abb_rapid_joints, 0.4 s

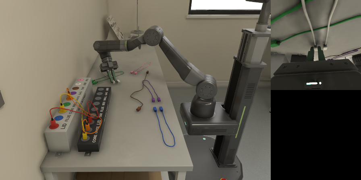R joints 17 56 40 29 111 49, 627 -130 20, -30 56 -77, -88 -47 0, 13. Torso joints 253. Base. Camera 494 1053 567, -1 -89 -46, -100 1 0
MoveAbsJ [17.0,56.0,40.3,28.6,111.0,49.0], vmax, fine, tool0;
g_MoveTo 12.7;
Set_torso [253.1];
Set_base [0.0,0.0,0.0];

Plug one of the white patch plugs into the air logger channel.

MoveAbsJ [15.6,51.7,41.7,24.2,108.3,49.8], vmax, fine, tool0;
g_MoveTo 0.0;
Set_base [-0.2,0.0,0.0];
